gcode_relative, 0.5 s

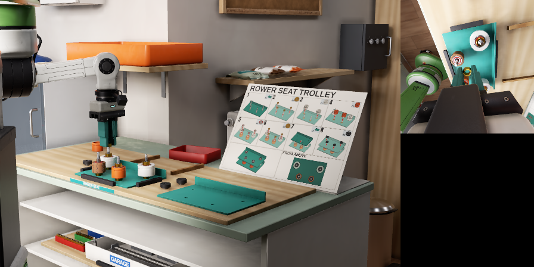R 684 -203 115, 0 0 -100, 67 -74 0, 20. Base. Camera -1092 -309 449, 98 -9 -17, -9 -100 0

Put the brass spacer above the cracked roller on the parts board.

G91 G1 X39.6 Y-123.2 Z-6.7 A0.0 B0.0 C0.0 S8.7
